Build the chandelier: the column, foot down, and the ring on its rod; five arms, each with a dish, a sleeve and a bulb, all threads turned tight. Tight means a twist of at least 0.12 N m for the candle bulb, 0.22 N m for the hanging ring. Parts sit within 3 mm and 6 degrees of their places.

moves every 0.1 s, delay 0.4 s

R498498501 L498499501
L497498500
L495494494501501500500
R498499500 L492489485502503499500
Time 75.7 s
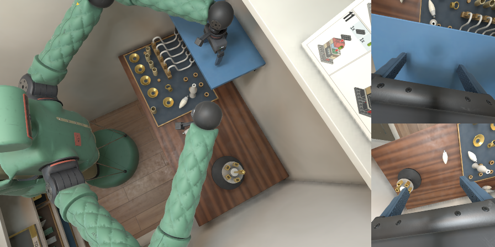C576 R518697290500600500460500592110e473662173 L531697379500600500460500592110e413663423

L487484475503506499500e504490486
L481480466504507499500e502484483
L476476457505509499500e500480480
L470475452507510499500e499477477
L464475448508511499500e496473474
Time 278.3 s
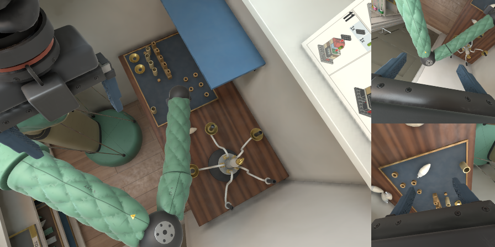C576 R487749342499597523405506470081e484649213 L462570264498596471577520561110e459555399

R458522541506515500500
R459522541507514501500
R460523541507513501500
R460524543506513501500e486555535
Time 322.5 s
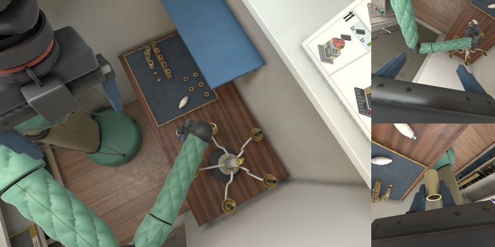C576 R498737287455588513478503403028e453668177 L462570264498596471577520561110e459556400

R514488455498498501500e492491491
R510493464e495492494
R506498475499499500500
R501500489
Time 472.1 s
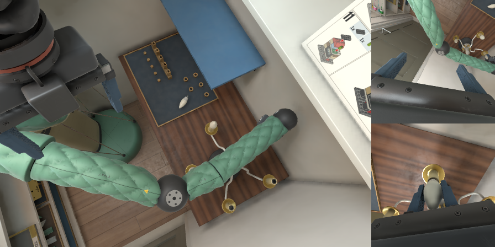C576 R597738298499600499579500438046e488670234 L462570264498596471577520561110e458555399

R498498501501454500500
R498498501501447501500e505496514
R498498501500445501500
R499497501501446500500
R499497501501446501500e504497514
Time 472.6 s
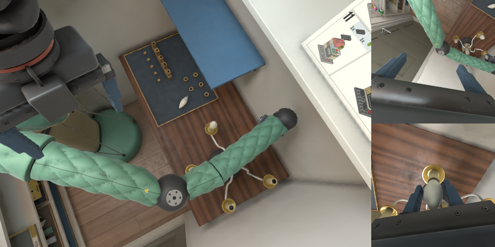C576 R597738298499600499591500459046e488670233 L463570264498596471577520561110e458555399

R499498501500445501500
R499497501500445500500
R498499501501447501500e503497513
R498498501501447501500
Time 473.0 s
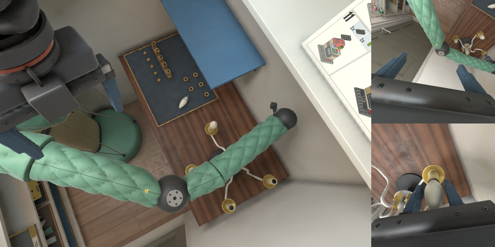C576 R597738298499600499588502548046e488667233 L463570264498596471577520561110e458555399

R499497501501447500500
R498498501500446501500
R498498501500446501500e505498516
R498498501501446500500
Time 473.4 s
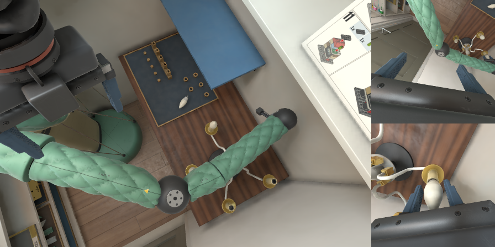C576 R597738298499600499523501597046e489665233 L463570264498596471577520561110e458555399

R499497500501446500500
R498498501500447501500e504499516
R498498501500446501500
R499498501500445500500
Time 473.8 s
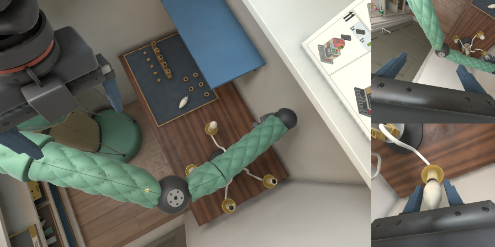C576 R597738298499600499444500583046e489664232 L463570264498596471577520561110e458556399

R498498501501445500500e505500514
R498497501501446501500
R499497501500447501500
R498498501500449500500
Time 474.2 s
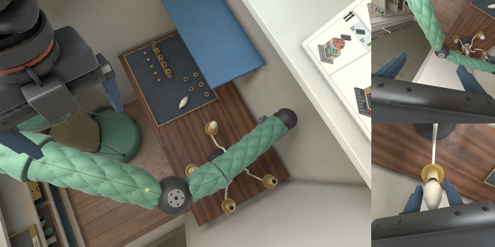C576 R597738298499600499401499515046e489663232 L462570264498596471577520561110e458555399

R498498501501461500500e504501514
R499498501500475500500
R499497501500488500500
hold
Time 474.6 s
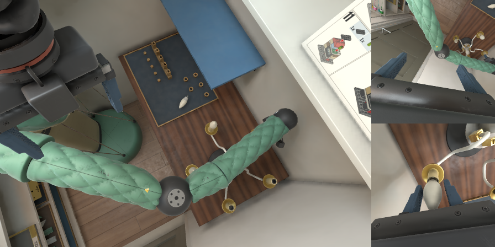C576 R596738298499600499421498439046e489661232 L462570264498596471577520561110e458555399

hold
R498499501500500500482
hold
hold
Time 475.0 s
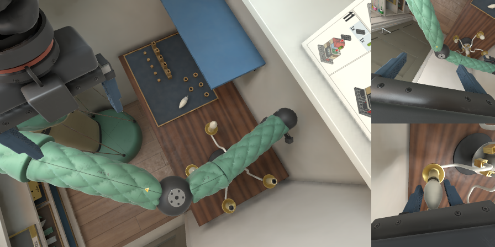C576 R597737298499600499438498422046e490660232 L462570264498596471577520561110e458555399

hold
hold
hold
R498497501499523499500
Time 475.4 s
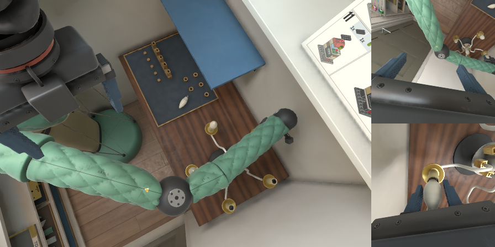C576 R597738298499600499438498422034e490661232 L463570264498596471577520561110e458555399

R498497501499545499500
R498498501500552500500e503507516
R499498501500552500500
R499498501499552499500e504504516
R498498501499553499500
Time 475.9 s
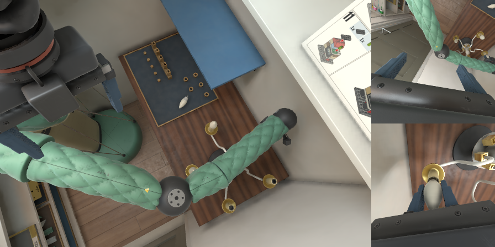C576 R596738298499600499410499456034e489662232 L462570264498596471577520561110e458555399

R498497500499552499500
R498497500499553500500
R498498501499554500500e502507517
R498499502499553499500
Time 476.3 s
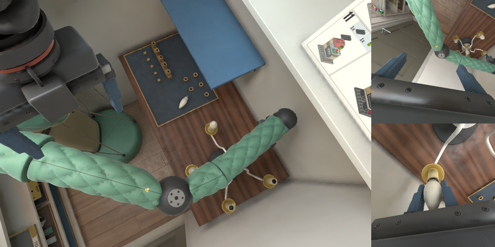C576 R597738298499600499406500533034e489662232 L463570264498596471577520561110e458555399

R498498501499552499500e503504515
R498498501500552499500
R499498500500553499500
R498498501500553500500e503508517
